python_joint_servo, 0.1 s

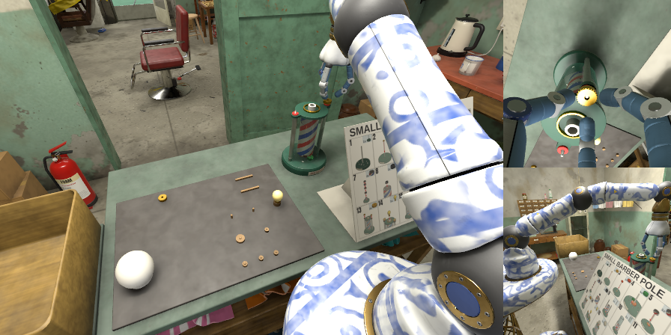R joints 19 60 -48 47 41 86 146, 558 -365 250, 0 0 -100, -95 31 0, 31, tips 0 -23 146, 21 12 146, -20 12 147. Torso joints 592. Base. Camera 113 249 589, 61 -44 -66, -59 -80 -1
arm.servo_j([0.329, 1.049, -0.846, 0.819, 0.713, 1.493, 2.544])
arm.gripper.move(0.031)
arm.move_thumb(0.000, -0.023, 0.146)
arm.move_index(0.021, 0.012, 0.146)
arm.move_middle(-0.020, 0.012, 0.147)
torso.move(0.592)
base.move(0.000, 0.000, 0.000)

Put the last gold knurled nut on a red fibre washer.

arm.servo_j([0.326, 1.047, -0.847, 0.823, 0.712, 1.491, 2.544])
arm.gripper.move(0.033)
arm.move_thumb(0.000, -0.024, 0.146)
arm.move_index(0.021, 0.011, 0.146)
arm.move_middle(-0.021, 0.013, 0.146)
base.move(0.000, 0.002, 0.000)
